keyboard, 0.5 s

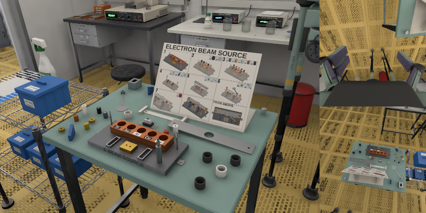R 593 308 834, 0 100 0, -79 0 61, 120. Base. Camera 595, -2 49 87, 100 5 0

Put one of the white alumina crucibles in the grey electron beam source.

B 46 78 -8.8
